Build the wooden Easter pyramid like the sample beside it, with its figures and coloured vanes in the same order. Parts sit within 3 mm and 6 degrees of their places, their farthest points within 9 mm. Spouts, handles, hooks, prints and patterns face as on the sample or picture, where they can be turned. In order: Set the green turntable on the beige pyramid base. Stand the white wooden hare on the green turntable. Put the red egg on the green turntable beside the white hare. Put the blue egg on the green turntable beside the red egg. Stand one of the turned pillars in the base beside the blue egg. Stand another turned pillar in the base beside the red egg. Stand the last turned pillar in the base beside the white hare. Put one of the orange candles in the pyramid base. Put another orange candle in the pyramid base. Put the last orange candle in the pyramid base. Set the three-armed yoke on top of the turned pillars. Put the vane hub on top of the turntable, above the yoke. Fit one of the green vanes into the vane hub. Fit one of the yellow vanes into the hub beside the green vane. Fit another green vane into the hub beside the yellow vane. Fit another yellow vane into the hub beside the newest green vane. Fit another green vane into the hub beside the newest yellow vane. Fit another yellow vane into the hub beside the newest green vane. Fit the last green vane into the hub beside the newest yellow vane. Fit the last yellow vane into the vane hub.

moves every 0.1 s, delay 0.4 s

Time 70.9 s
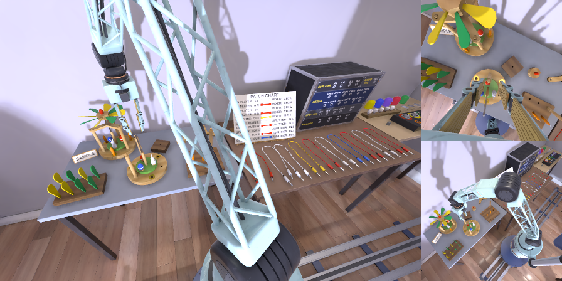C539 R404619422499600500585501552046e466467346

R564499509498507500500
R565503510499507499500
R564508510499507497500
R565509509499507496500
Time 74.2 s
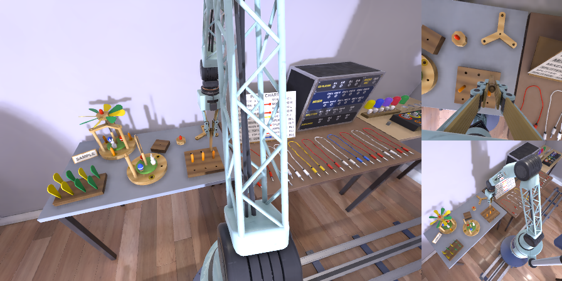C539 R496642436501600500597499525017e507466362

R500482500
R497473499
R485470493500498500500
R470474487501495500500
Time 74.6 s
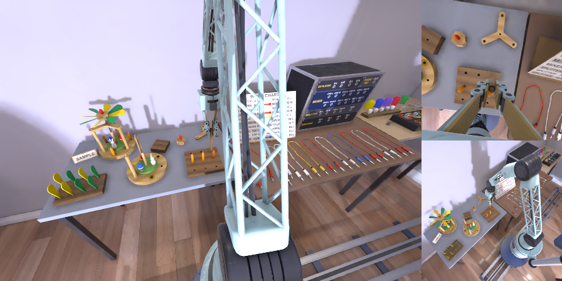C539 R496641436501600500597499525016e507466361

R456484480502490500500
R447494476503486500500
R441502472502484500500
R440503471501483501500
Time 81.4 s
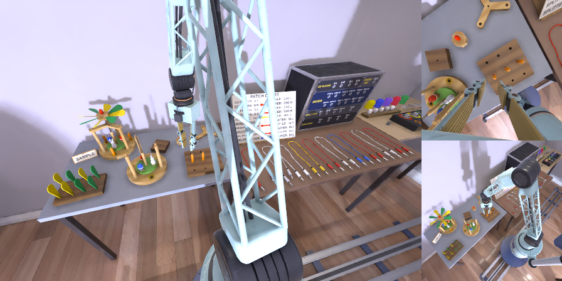C539 R469648412500600498587499451038e492464355

R500501500
hold
hold
hold
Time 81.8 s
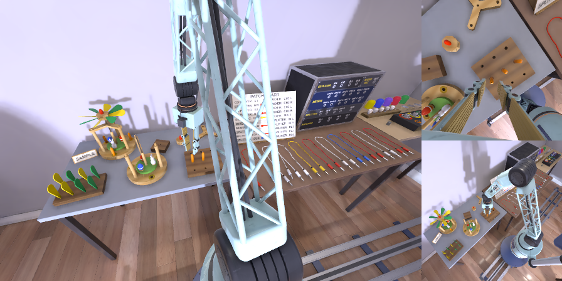C539 R471651413500600500586500449038e492465356

R500507500
R500515500
R500525500
R499529499
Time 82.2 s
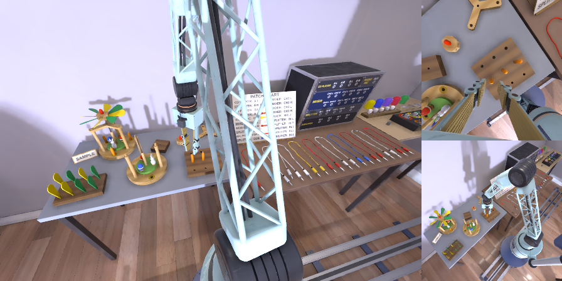C539 R471651413500600500586500449038e491465356

R499527500
R500519500500500500469
R500510500
R500505500
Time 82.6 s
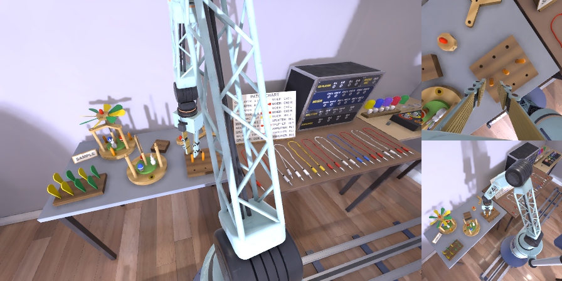C539 R470660413500600499586499449038e488470364

hold
hold
hold
R500497500
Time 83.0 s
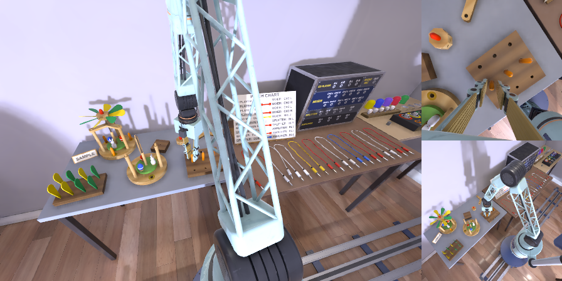C539 R470665413501600499586499449022e487473368

R500493500
R499482500
R497470501
R491455502500501500500
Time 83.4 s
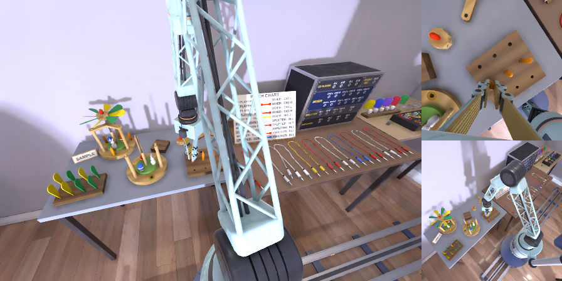C539 R470665413500600499586499449012e487473368

R484447503500502500500
R476444503500505500500
R469445504501508500500
R463448504501510501500
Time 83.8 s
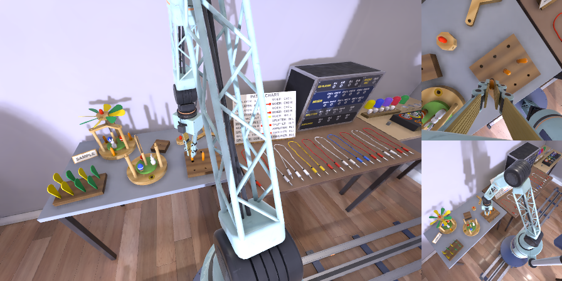C539 R469653413500600500586500448012e490466358

R459451504501511501500
R454456503500511501500
R449461502500511501500
R444468502500511502500
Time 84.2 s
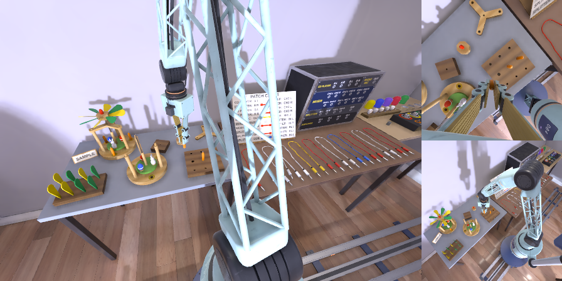C539 R459633414501600502581500441012e491460345

R440474501500511502500
R437484500500511502500
R436493498500512503500
R436506496500512503500
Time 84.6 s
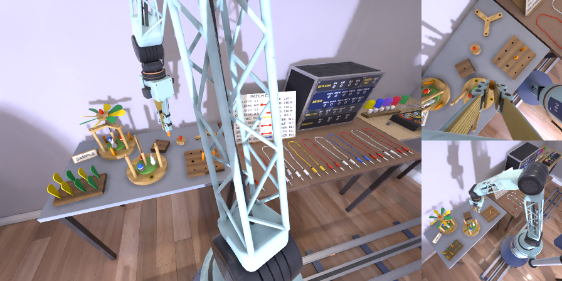C539 R440615415502600503570501429012e487456335

R438516494499511503500
R442529491499511503500
R449538490499511503500
R458548488499511503500
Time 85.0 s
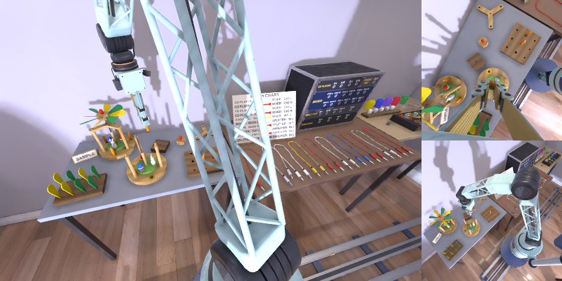C539 R411610415502600503555502417012e473460336

R468555487499511503500
R478560486499510503500
R488561486499508502500
R497558486499506502500
